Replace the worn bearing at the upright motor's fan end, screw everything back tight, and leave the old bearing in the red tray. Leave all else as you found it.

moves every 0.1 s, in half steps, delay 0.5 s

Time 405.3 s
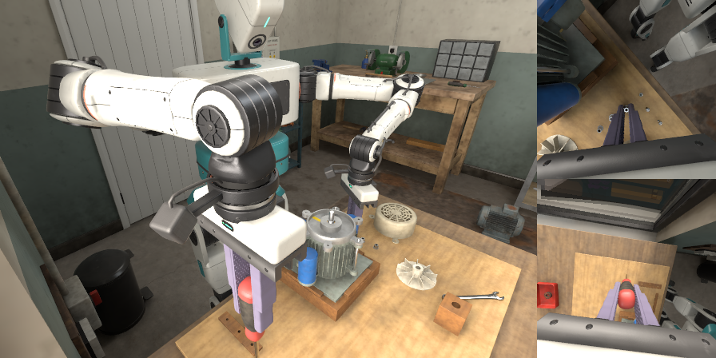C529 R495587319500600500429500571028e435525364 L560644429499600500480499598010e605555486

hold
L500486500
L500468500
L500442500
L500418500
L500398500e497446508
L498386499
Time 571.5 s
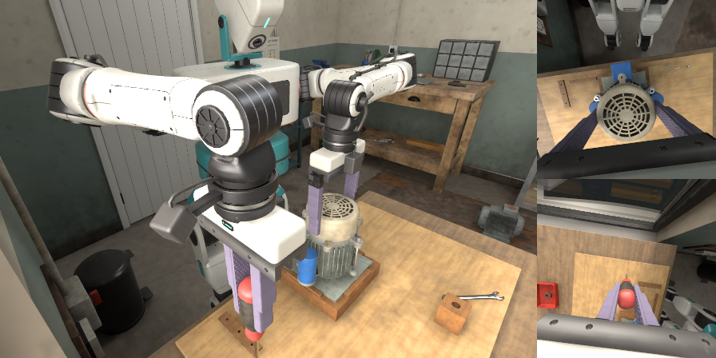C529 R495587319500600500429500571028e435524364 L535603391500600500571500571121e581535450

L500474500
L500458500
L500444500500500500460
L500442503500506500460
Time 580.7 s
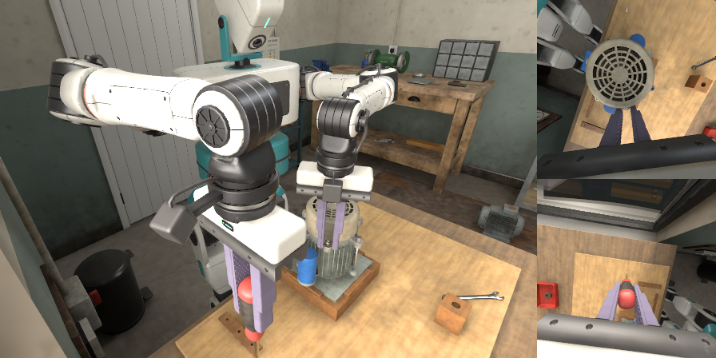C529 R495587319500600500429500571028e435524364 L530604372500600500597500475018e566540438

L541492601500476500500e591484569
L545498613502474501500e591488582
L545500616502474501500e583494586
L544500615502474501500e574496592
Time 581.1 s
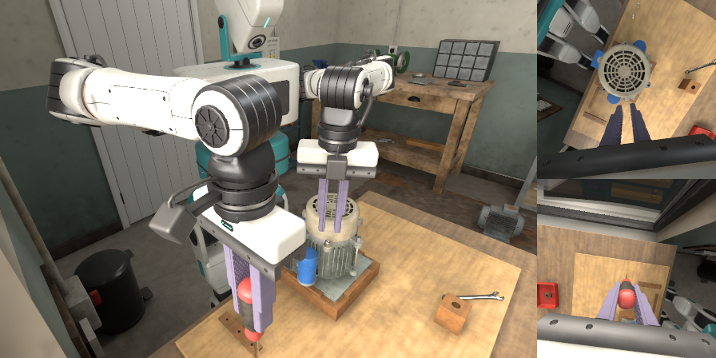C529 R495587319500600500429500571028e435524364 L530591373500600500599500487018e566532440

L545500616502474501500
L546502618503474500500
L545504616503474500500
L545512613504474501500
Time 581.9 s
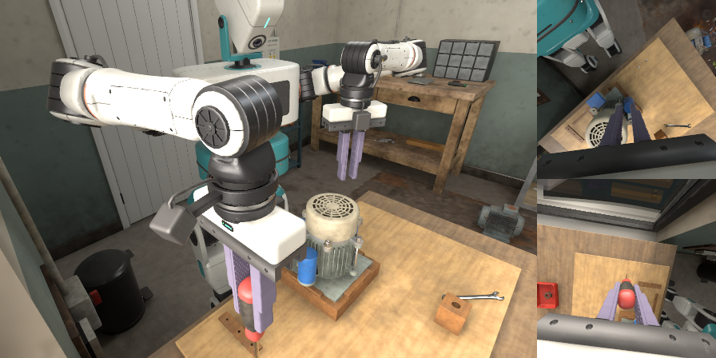C529 R495587319500600500429500570028e435524364 L549589420501600499597500525018e600531480

L504620508502474501500
L502622501500474500500
L500618500500474500500e504548488
L497602500500478500500e500542486
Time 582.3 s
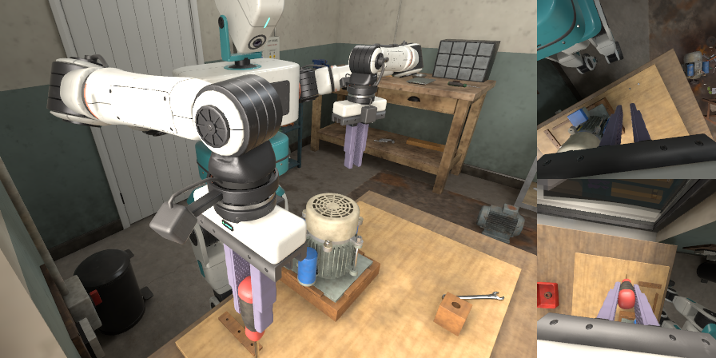C529 R495587319500600500429500570028e435524364 L557598440500600499589500546018e605538499

L500580500498484499500e501534488
L500544500498492499500
L500512500
hold
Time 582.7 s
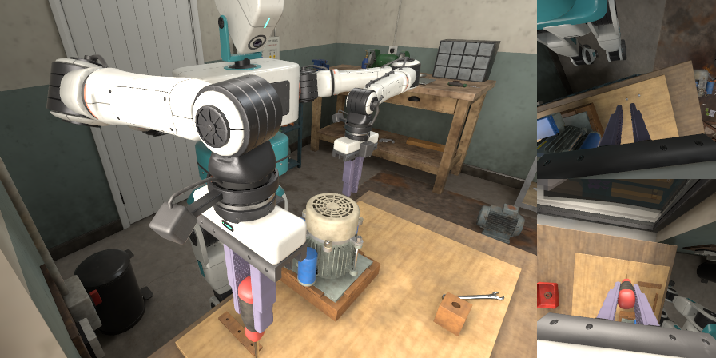C529 R495587319500600500429500570028e435524364 L558625442500600500577500563018e607550498

hold
hold
hold
L500512500
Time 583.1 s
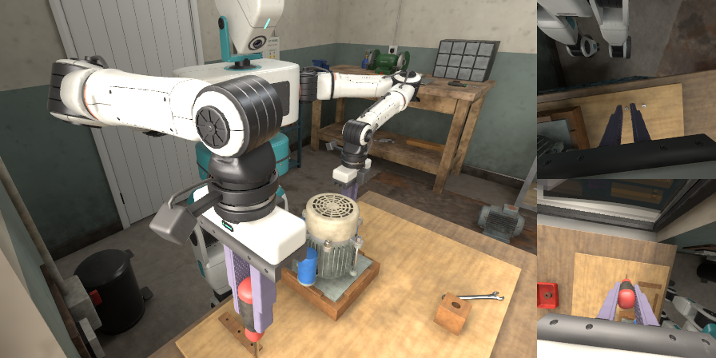C529 R495587319500600500429500570028e435524364 L558639442500600500570500571018e607554496

L500522500
L500524500
L500518500500498500500
L500510500
hold
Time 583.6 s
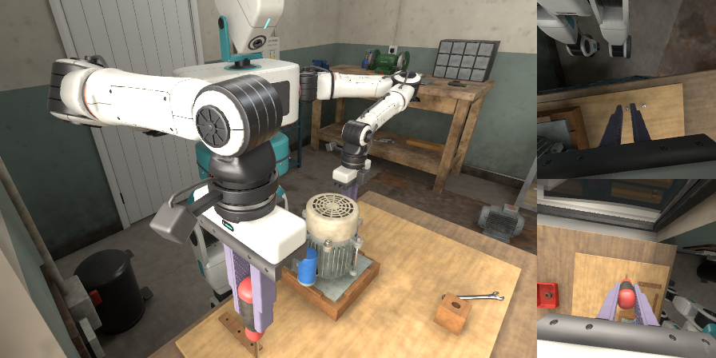C529 R495587319500600500429500570028e435524364 L558639442500600500571500571018e607555497

hold
L500500500500500500482
hold
hold
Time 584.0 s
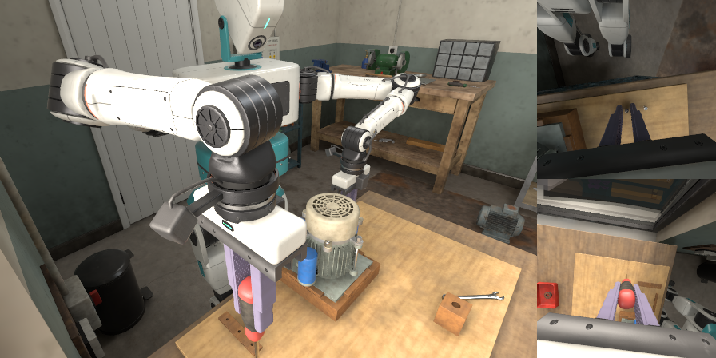C529 R495587319500600500429500570028e435524364 L558644442500600500570500571018e607557496

hold
hold
hold
hold
hold
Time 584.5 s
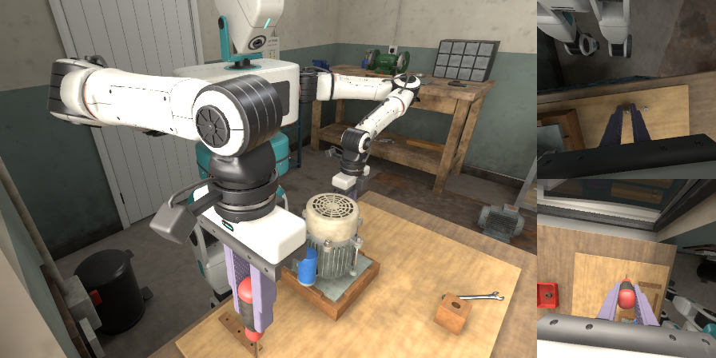C529 R495587319500600500429500571028e435524364 L558644442500600500570500571008e607557496

L500486500
L500470500
L500444500
L500418500
L500398500
L500388500e497446508
L497384498e495440504
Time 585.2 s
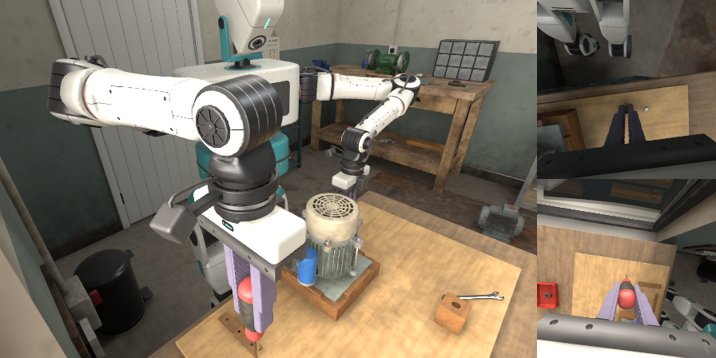C529 R495587319500600500429500571028e435524364 L558642442500600500570500571008e607556496

L487386491e493444490
L466406471e486450454
L446432452e476454417
L427464433e466460395
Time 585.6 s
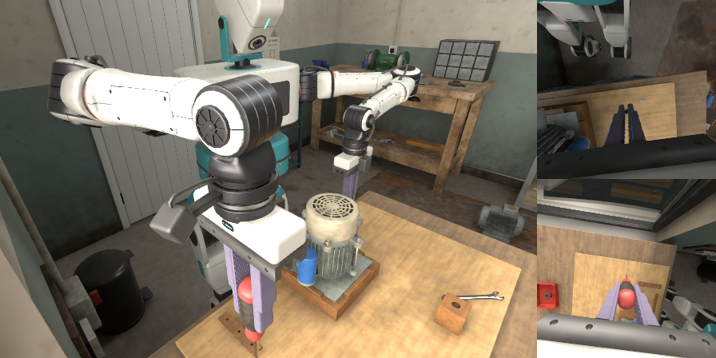C529 R495587319500600500429500571028e435524364 L558623442500600499570500571008e607546499

L415488423
L410498419
L410500419
L411502422
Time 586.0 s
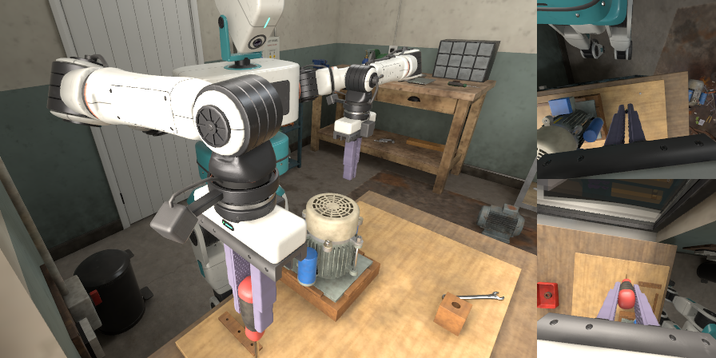C529 R495587319500600500429500571028e435524364 L553600438501600500570500571008e603534490

L420504426e434492421
L450514440
L481526454
L500528473
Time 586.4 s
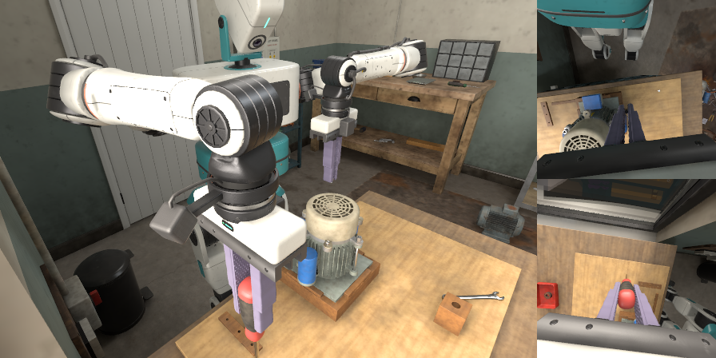C529 R495587319500600500429500571028e435524364 L534597421501600501570499571008e591529464

L508522486499500502500
L506516495
L503514500
L500512500
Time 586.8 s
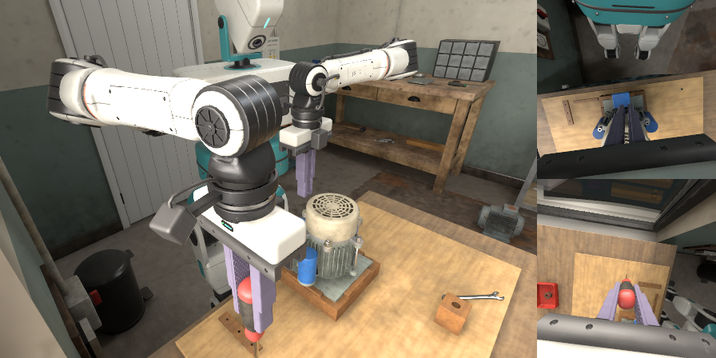C529 R495587319500600500429500571028e435524364 L520599407501600501570499571008e580530451

L500510500
hold
hold
hold
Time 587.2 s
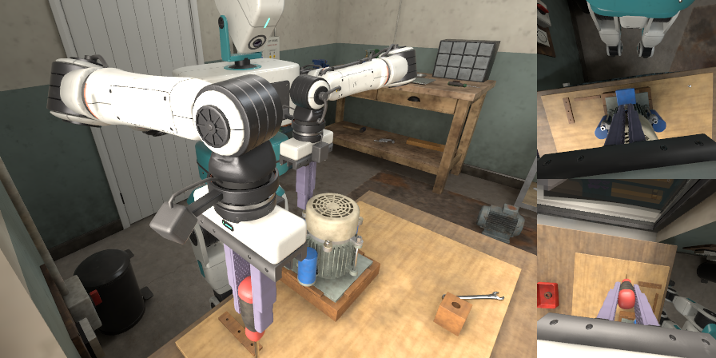C529 R495587319500600500429500571028e435524364 L521603404500600500570500571008e580532450

L500502500
hold
L500504500
L500504500500500500510
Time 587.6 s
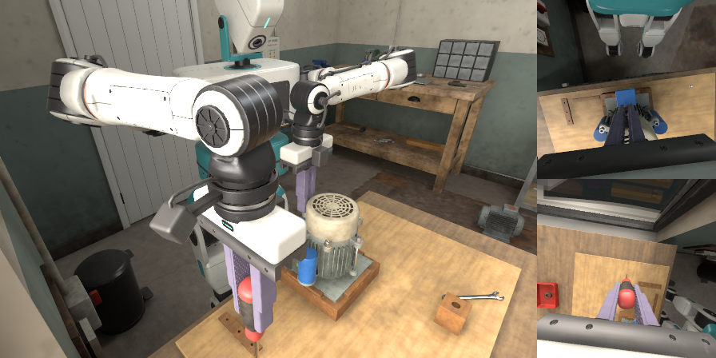C529 R495587319500600500429500571028e435524364 L521605404500600500570500571008e580533450

hold
hold
hold
L500498500
L499486502500502500500
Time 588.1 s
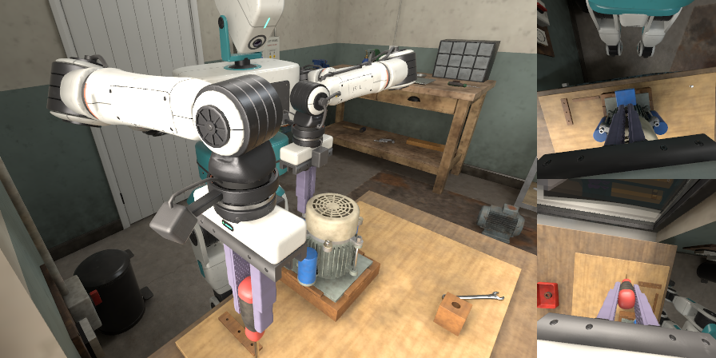C529 R495587319500600500429500571028e435524364 L521605404500600500570500571008e580533450

L498474503500504500500
L494466515500516500500
L495464528500530500500
L522478542500538500500
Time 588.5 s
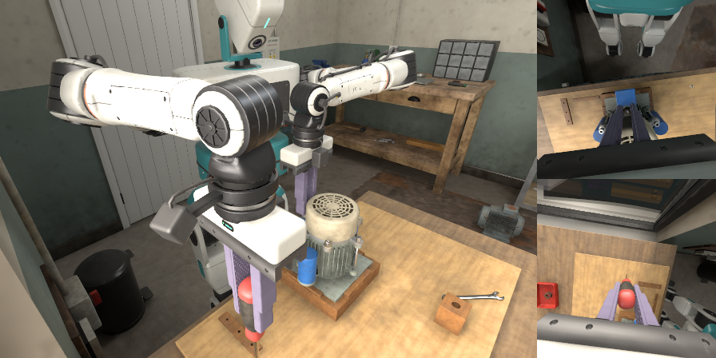C529 R495587319500600500429500570028e435524364 L521606404500600500570500571018e580533450

L553492553500546500500
L577500567500556500500e564514575
L588500577502562501500e569516596
L593500580503564500500
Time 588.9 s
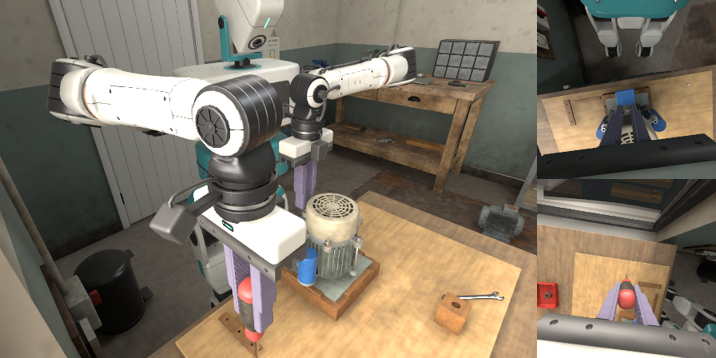C529 R495587319500600500429500571028e435524364 L520600406500600500576500565018e581531452

L594500582501566498500
L594500582501566498500
L593506580501568498500
L586522573503572500500
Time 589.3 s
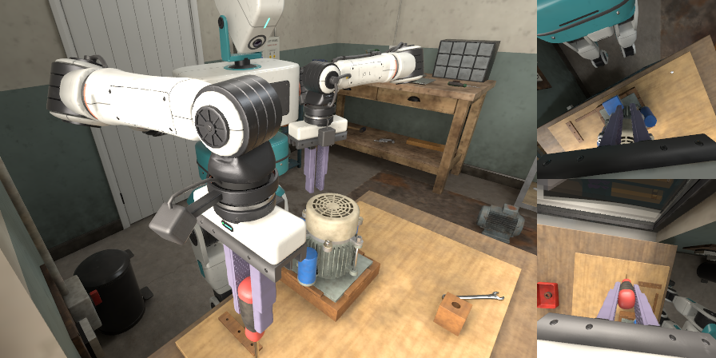C529 R495587319500600500429500570028e435524364 L533598419500600499595500531018e595533468

L575546563503576500500e508540606
L551578541501576498500e502538577
L527604521501576498500
L510618507501572498500
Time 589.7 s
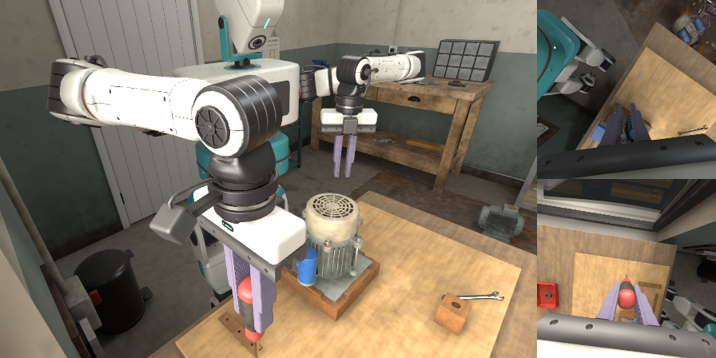C529 R495587319500600500429500570028e435524364 L554598437500600499598500481018e606541496

L502618501500566497500
L499602502498556499500
L500580500498544499500
L500544500498524499500
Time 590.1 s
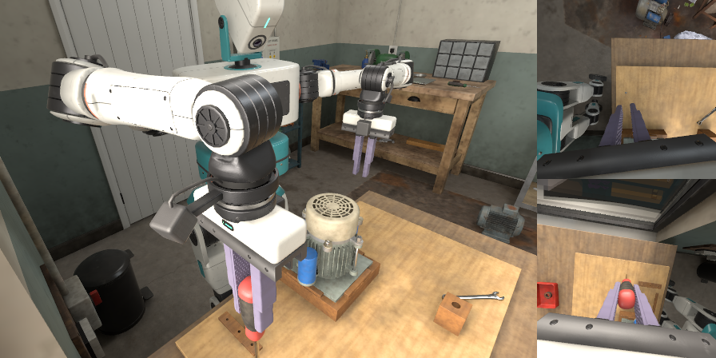C529 R495587319500600500429500571028e435524364 L567611449499600500572501431018e607551513

L500512500500508500500
L500500500
hold
hold
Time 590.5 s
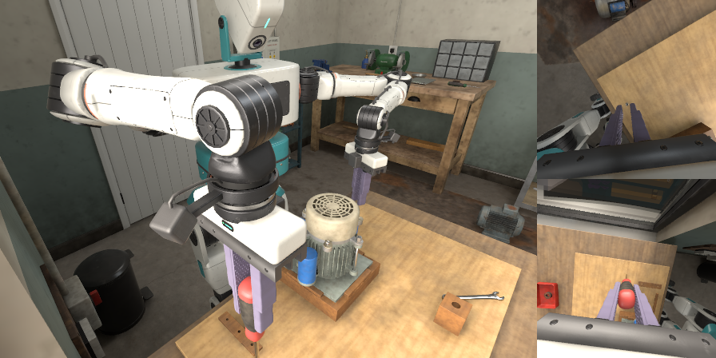C529 R495587319500600500429500571028e435524364 L568635449500600501533501406018e607559513

L500512500
L500522500
L500522500
L498518499e501502496
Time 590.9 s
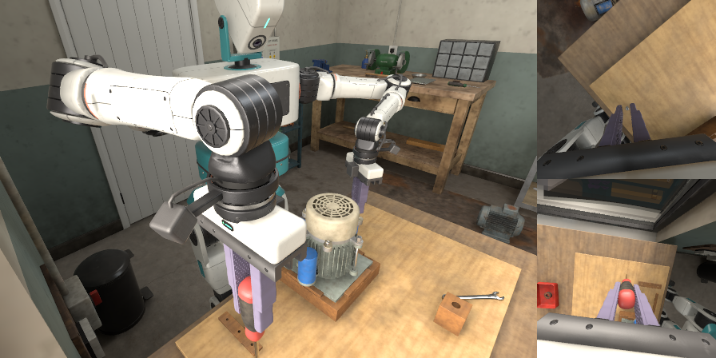C529 R495587319500600500429500571028e435524364 L568639449500600501526501403018e607560513

L498510499e501498496
Le501494498
hold
L500500500500500500482
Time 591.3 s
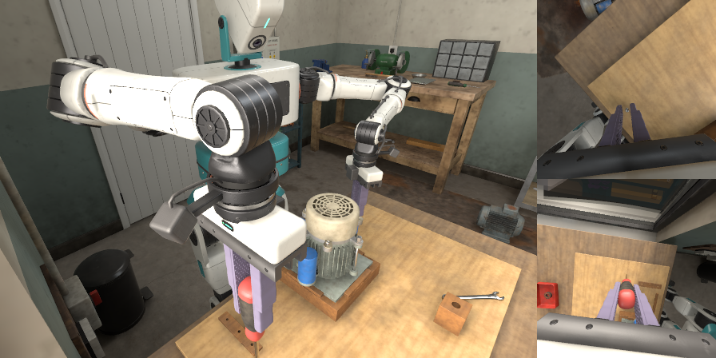C529 R495587319500600500429500570028e435524364 L568642449500600501526501403018e607562512

hold
hold
hold
hold
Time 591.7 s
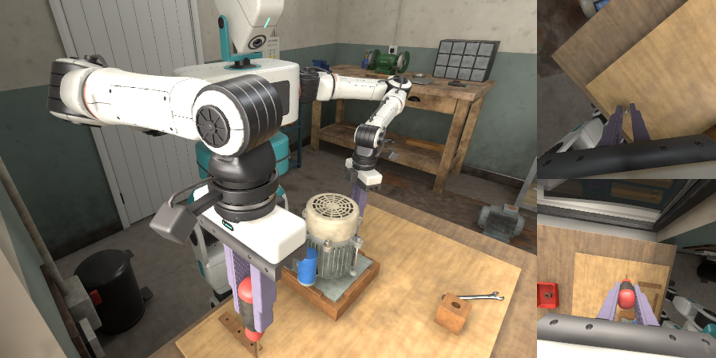C529 R495587319500600500429500570028e435524364 L568644449500600501526501403018e607561511

hold
hold
hold
L500486500
L500470500
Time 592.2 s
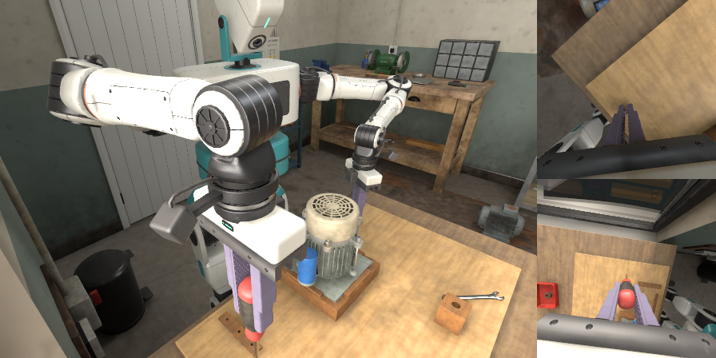C529 R495587319500600500429500571028e435524364 L568644449500600501526501403008e607561511

L500444500
L500420500
L502398501
L500388500
L499384494
L496388485
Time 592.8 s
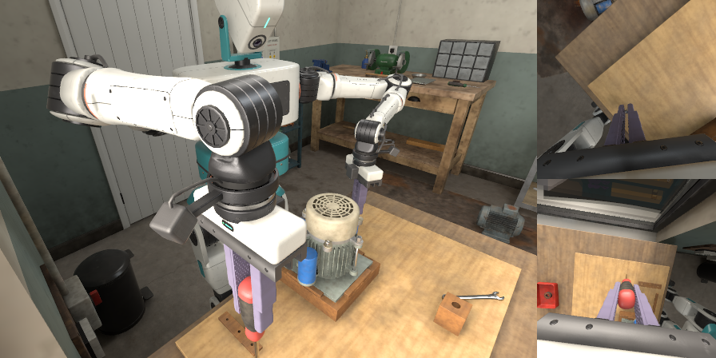C529 R495587319500600500429500571028e435524364 L568637449500600500526500403008e607558512

L490408459e501458444
L484432430e497456417
L481462403
L477488388
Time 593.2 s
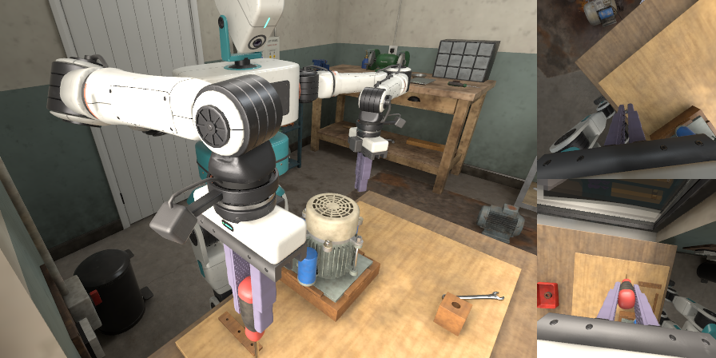C529 R495587319500600500429500571028e435524364 L568613449500600500526500403008e607550513

L476500382
L476502382
L476502382
L476504389
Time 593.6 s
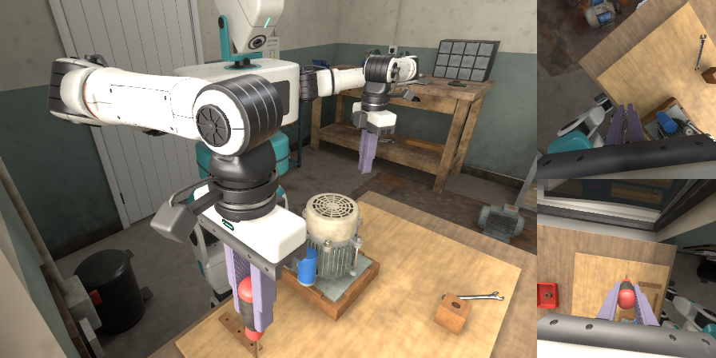C529 R495587319500600500429500571028e435524364 L565597434500600501526501403008e606542495

L474516415
L474526447e475504460
L480528473
L487524491497498500500
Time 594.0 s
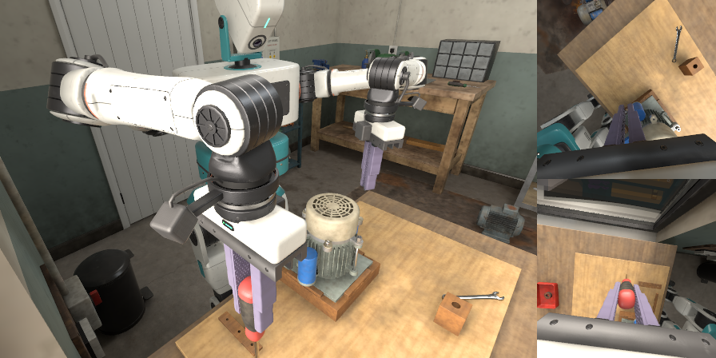C529 R495587319500600500429500571028e435524364 L559597409500600502526502403008e598541471

L494518498
L498514499
L500512500
L500510500
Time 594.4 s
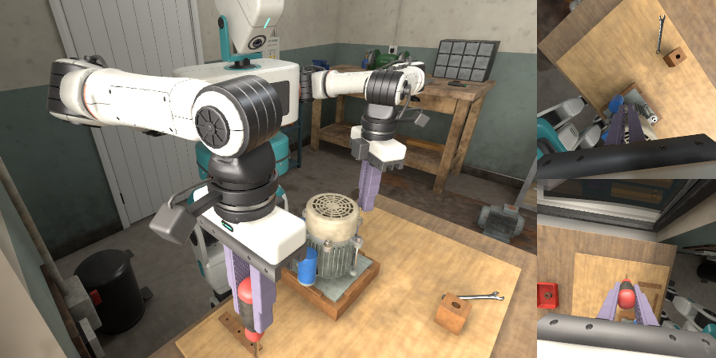C529 R495587319500600500429500571028e435524364 L554601396500600501526501403008e591541460

hold
hold
L500502500
L500496500
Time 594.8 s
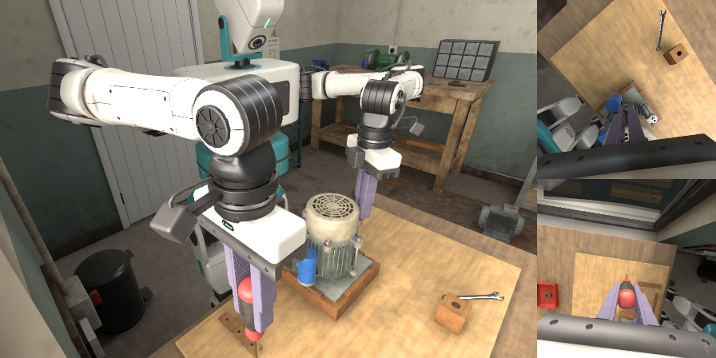C529 R495587319500600500429500570028e435524364 L553604395500600500527500404008e591543459

L500494500
L503496500
L503502500
L501506498
L500508500
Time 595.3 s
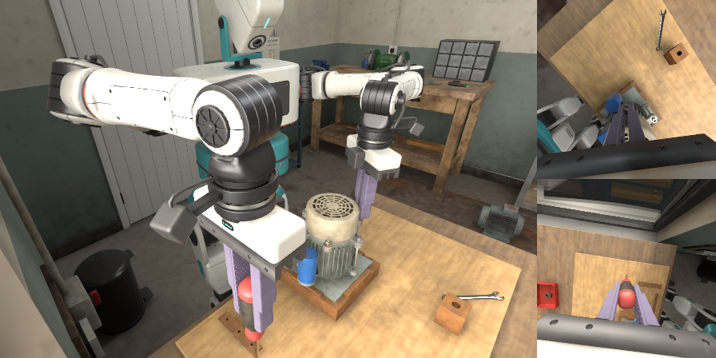C529 R495587319500600500429500571028e435524364 L553604395500600500527500404008e591543459

L499508502
L499508502
hold
hold
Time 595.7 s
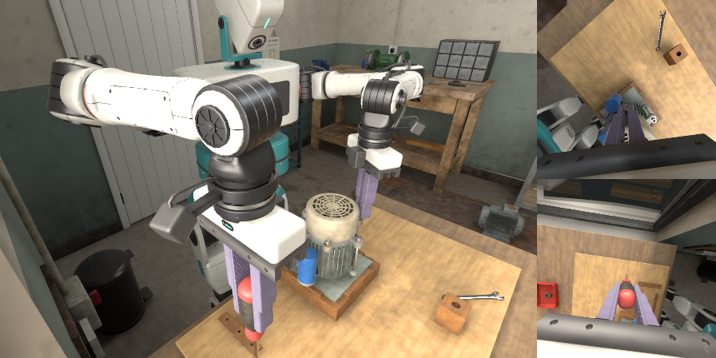C529 R495587319500600500429500571028e435524364 L553604395500600500527500404008e591543459

L499502502
L499496502
L499494502
L498496503
L499502502
L500506500
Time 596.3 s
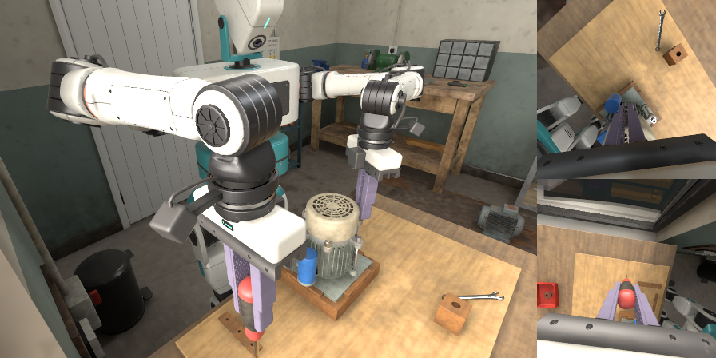C529 R495587319500600500429500570028e435524364 L553604395500600500527500404008e592543459

L500510500
L500508500
L500504500
L500502500
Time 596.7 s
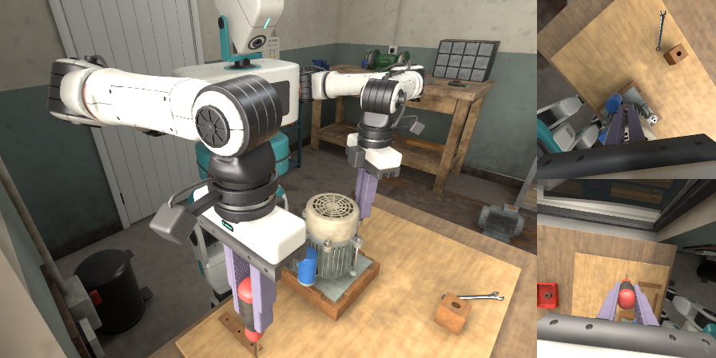C529 R495587319500600500429500571028e435524364 L553603396500600500527500404008e592543460

hold
hold
L500502500
hold
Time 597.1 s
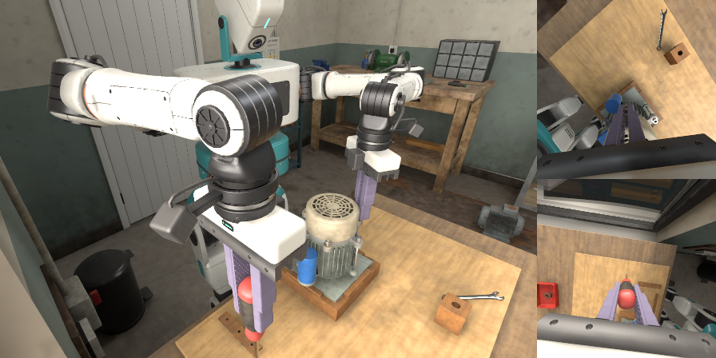C529 R495587319500600500429500571028e435524364 L553605395500600500527500404008e592544459

L500504500
L500502500500500500510
hold
hold
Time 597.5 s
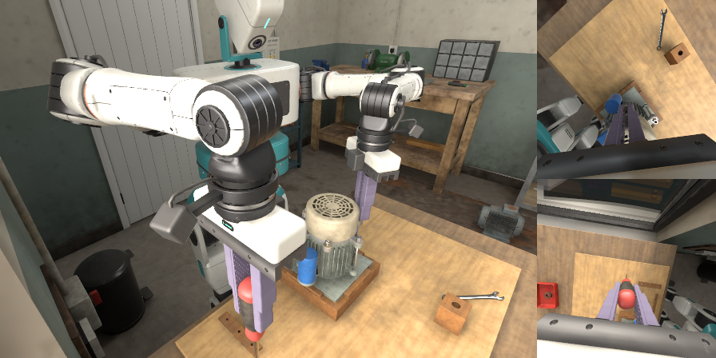C529 R495587319500600500429500570028e435524364 L553605395500600500527500404008e592544459

hold
R502496504500492500500
R512482518500458500500 L500488500
R521468532500420500500 L503476502500496500500
R526460543500400500500 L516464509500476500500
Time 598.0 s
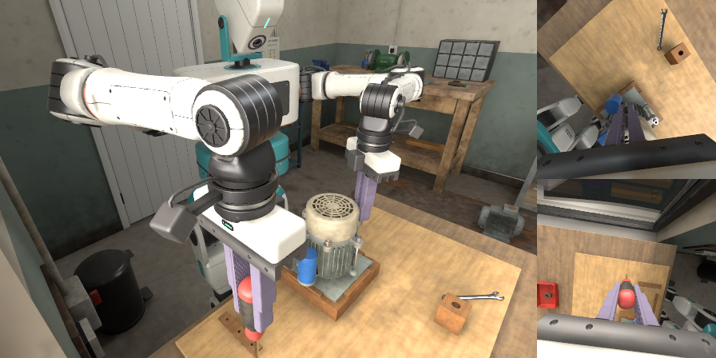C529 R495587319500600500429500571028e435524364 L553606396500600501527501404018e592544459

R528458544500394500500 L532458518500452500500e513472526
R528458544500394500500 L545462540498432499500
R528458544500394500500 L554472565500420500500
R526458546500392500500 L560476582500412500500
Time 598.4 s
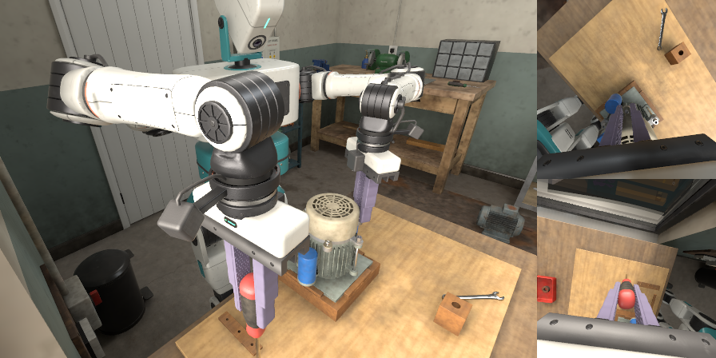C529 R497585321500600500415500553028e435523365 L553604395500600500527500404018e592543460

R528458544500392500500 L563474587500404500500e536490594
R528458544500394500500 L564474590502402501500e528486599
R528460544502394501500 L566476591502402501500e521492601
R528460544502392501500 L566476591502402501500e514496598
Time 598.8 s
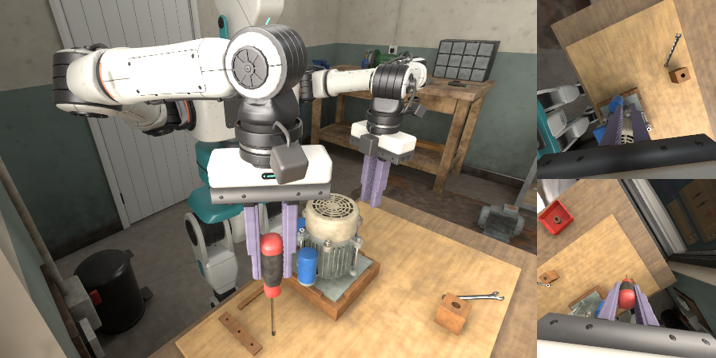C529 R503575331500600500403500475028e437520366 L561596402500600500563500423018e597539470

R528458544500392500500 L563478587502404501500
R526458543500392500500e523476519 L554480575503416500500
R526460543502394501500e524470525 L543484560503434500500
R528464544500394500500e523468526 L524490532502464501500
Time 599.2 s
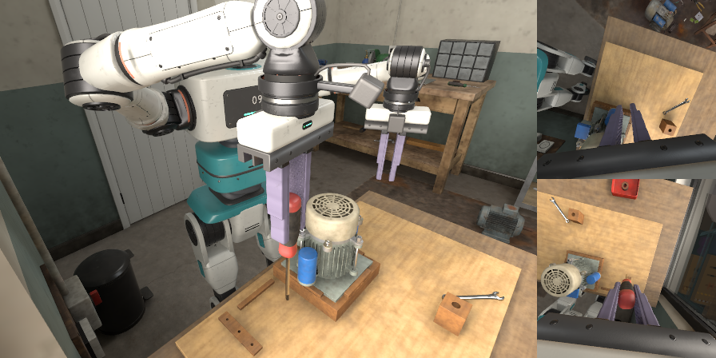C529 R509566341500600499453499412028e442518368 L575590421500600499599500484018e604537493

R529470545500392500500e525476523
R531480549502392501500e524480525 L500500500
R533490553502394501500e523488519 L500500500501500498500
R534498556500394500500e525500510
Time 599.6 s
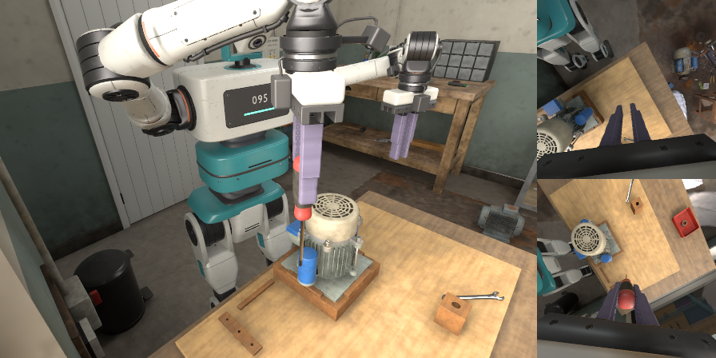C529 R515557351500600500533500406028e448513372 L588586439500600499587500550018e605538511

R532502555500392500500e524498512
R528512544502392501500e517500510
R523524533503394500500e514510498
R513544519501394498500e503526482
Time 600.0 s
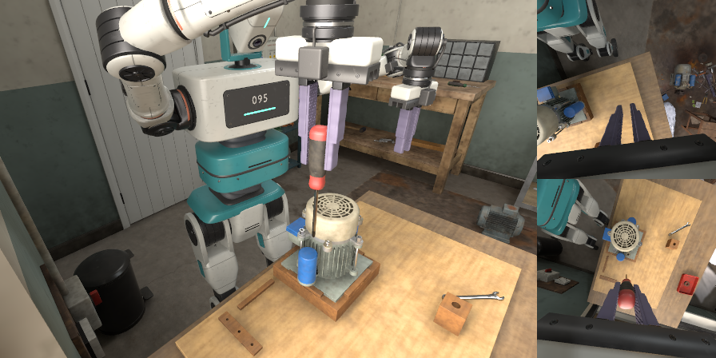C529 R522551361500600500592500460028e453509376 L590585442499600500581500558018e605538513

R503556507500394500500e494536474
R500556500500408500500e494536474
R500546500500428500500e495528479
R500532500500458500500
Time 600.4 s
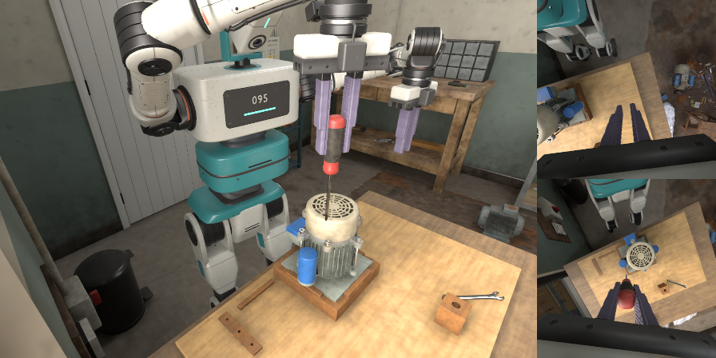C529 R528553372499600500591500540028e458509378 L590585442500600500581500559018e605538512

R500518500
R500512500
R500510500500500500500
R500506500
